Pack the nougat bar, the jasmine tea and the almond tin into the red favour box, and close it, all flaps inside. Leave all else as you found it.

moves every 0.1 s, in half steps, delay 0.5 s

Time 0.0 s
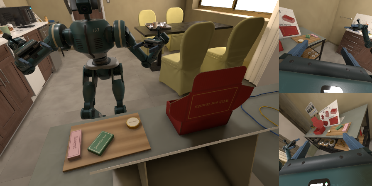C535 R383554411584515447446537424110e296594480 L501561452432507427427501568110e512615534

hold
B501501500
B502504501
B504508502
B507512503
B510515503
B511519504
B513522505
B515526506
B517528506
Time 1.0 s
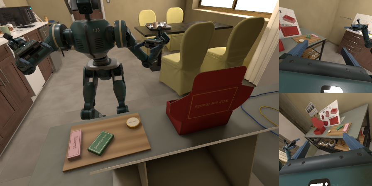C535 R385554410584515448446537424110e297594479 L503561451433507426426501568110e514615534

B518531507
B519533508
B520535508
B521536508
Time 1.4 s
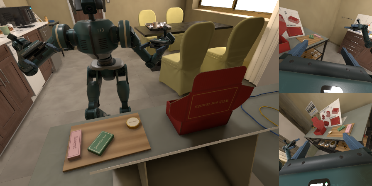C535 R394554406585515449447537423110e306594473 L512561448433507426426501567110e522615531

B521537508
B522538509
B522538509
B522538509
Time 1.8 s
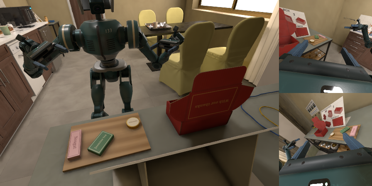C535 R411554398586515451449537422110e321594463 L527561443435507424424501565110e536615526

B522538508
B522537508
B521535508
B520534508
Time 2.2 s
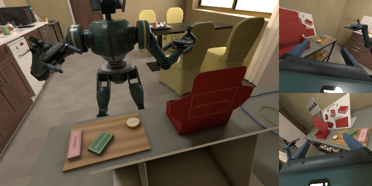C535 R431554390587515453451537421110e340594453 L546561438437507423422501563110e552615521

B518532507
B517529507
B515526506
B514524505
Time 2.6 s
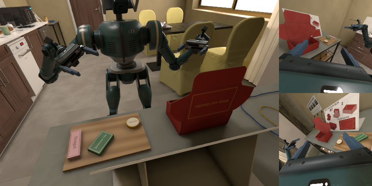C535 R452554382588515455453537420110e359594442 L566561432439507421421501561110e569615516

B512521504
B510517504
B508513503
B506509502
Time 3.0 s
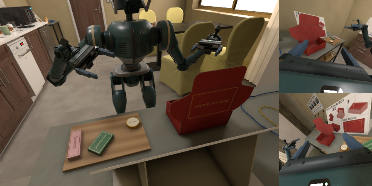C535 R469554375589515457455537419110e375594434 L582561428441507420420501559110e584615512

B504506502
hold
hold
hold
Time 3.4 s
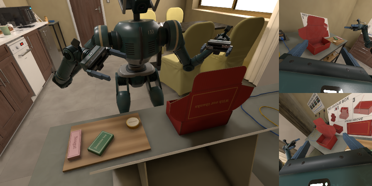C535 R480554371590515458456537418110e386594428 L592561426442507419419501558110e594615509

hold
hold
R488510489505504507460
R475520480509508514460
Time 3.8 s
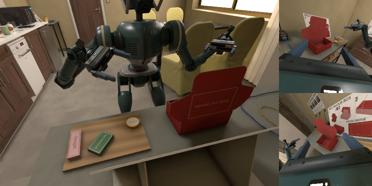C535 R485554370590515459456537418110e389594426 L597561425442507419418501558110e597615509

R465528471512512519460
R457534464515514525467
R454538461517514526500
R453538463517514526500
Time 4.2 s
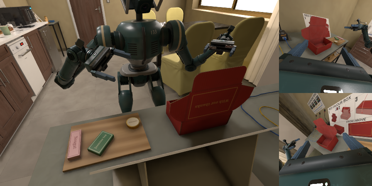C535 R484554370590516459456537418109e389594426 L596561425442507418418501558110e597615509

R452538464515516528500
R452538464515516528500
R453536463517516526500
R452536464517514526500
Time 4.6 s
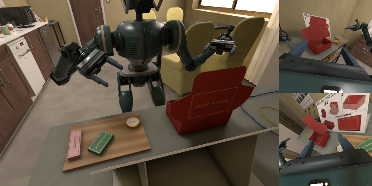C535 R478560364583531454445537425078e385588426 L596561425442507418418501558110e597615509

R452536464517514526500
R452536467517516526500
R453536465515516525500
R450536466515514525500
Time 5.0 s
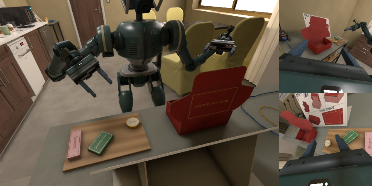C535 R466569355567555450428532438063e383581425 L596561425442507418418501558110e597615509

R450536466517514526500
R452534467515516528500
R452534467515516528500
R453534468517514526500
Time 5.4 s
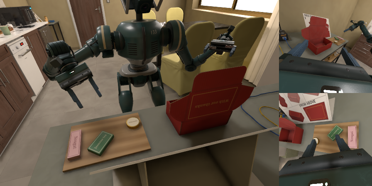C535 R455577347549573452416524451063e384577420 L596561425442507418418501558110e597615509

R459528474514512521500
R468520479509510517500
R483512490505506510500
R494504497502502504500
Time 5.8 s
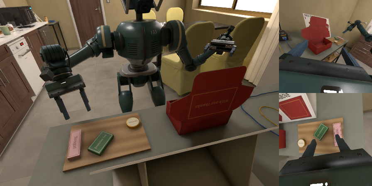C535 R446584340531585456409513461063e387575415 L596561425442507418418501558110e597615509

hold
hold
R503522494
R505546491
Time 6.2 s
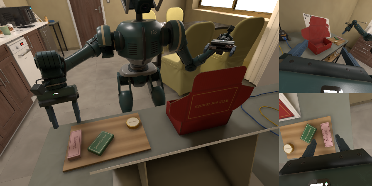C535 R436590334512593464404501471063e391573410 L596561425442507418418501558110e597615509

R505566488
R505570488
R504566493
R503556497
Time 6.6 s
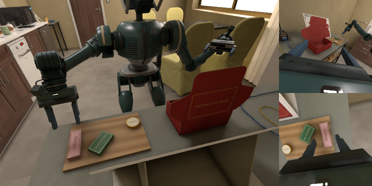C535 R436591334511593464404500471063e392573409 L596561425442507418418501558110e597615509

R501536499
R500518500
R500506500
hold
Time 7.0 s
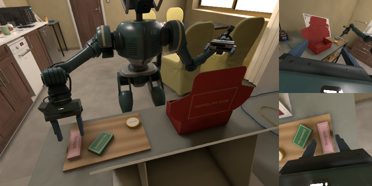C535 R437605332511593464404500471063e392577411 L596561425442507418418501558110e597615509

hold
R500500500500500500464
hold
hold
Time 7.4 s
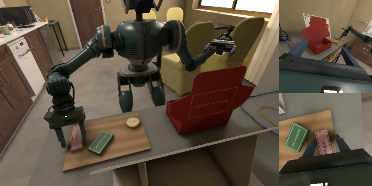C535 R437612331511593464404500471063e392580412 L596561425442507418418501558110e597615509

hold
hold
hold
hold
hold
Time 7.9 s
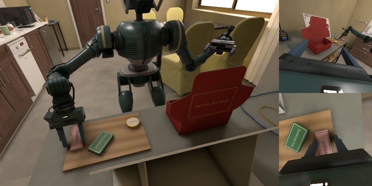C535 R437612331511593464404500471049e392580412 L596561425442507418418501558110e597615509

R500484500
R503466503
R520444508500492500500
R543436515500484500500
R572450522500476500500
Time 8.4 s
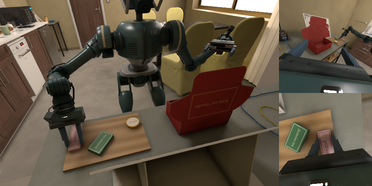C535 R437612331511593464404500471039e392580412 L596561425442507418418501558110e597615509

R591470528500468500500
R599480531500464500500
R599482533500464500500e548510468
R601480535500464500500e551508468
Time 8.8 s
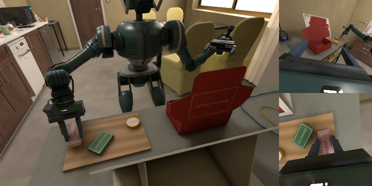C535 R439605332512593464405500469039e392578411 L596561425442507418418501558110e597615509

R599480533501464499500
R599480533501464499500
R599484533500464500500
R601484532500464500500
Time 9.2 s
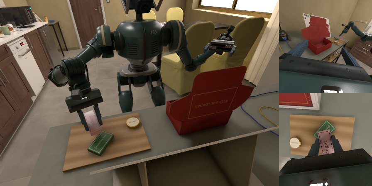C535 R460596339520593468416500446039e399577405 L596561425442507418418501558110e597615509

R601486532500464500500
R599490531500464500500
R598492529500464500500
R598494529501464499500
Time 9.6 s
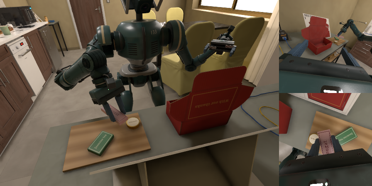C535 R482592346528593475434500425039e410578397 L596561425442507418418501558110e597615509

R599496531500466497500
R598496529499466499500e577494492
R598498529500464500500
R598498529500464500500
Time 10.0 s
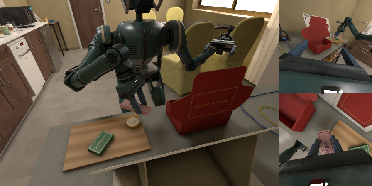C535 R501590352533593483454500411039e425576391 L596561425442507418418501558110e597615509

R596498528499464499500
R598498529500466497500
R595498529500466500500
R580498524499470499500
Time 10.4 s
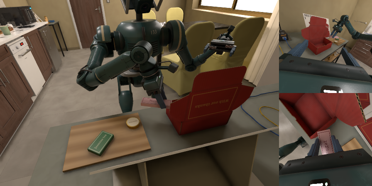C535 R523589359537593492479500402039e441574388 L596561425442507418418501558110e597615509

R560498517499478499500
R533498508500488500500
hold
hold
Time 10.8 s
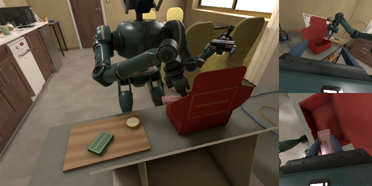C535 R547589366537593504510501400039e460569388 L596561425442507418418501558110e597615509

hold
hold
hold
R500520494
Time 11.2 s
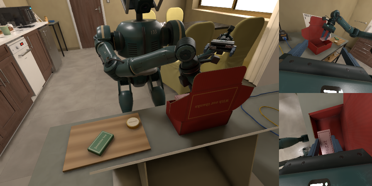C535 R558588369536593509524500403039e473564391 L597561425442507418418501558110e597615509

R501540490
R502558486
R503566484e500534508
R502568489e502538510
R503562494
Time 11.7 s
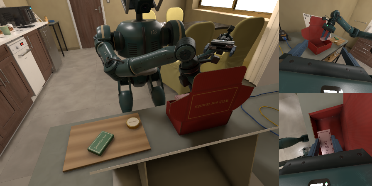C535 R558588369536593509524500403039e473564391 L596561425442507418418501558110e597615509

R500552497
R500540497
R500526497
R500516500500500500517
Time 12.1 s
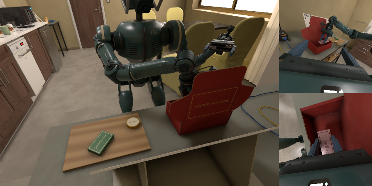C535 R558600366536593509524500403039e473569392 L596561425442507418418501558110e597615509

hold
hold
R500500500
hold
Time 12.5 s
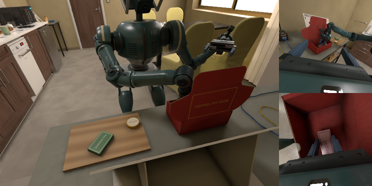C535 R558612365536593509524500403039e473575394 L596561425442507418418501558110e597615509

hold
R500482500
R499460501
R499430504
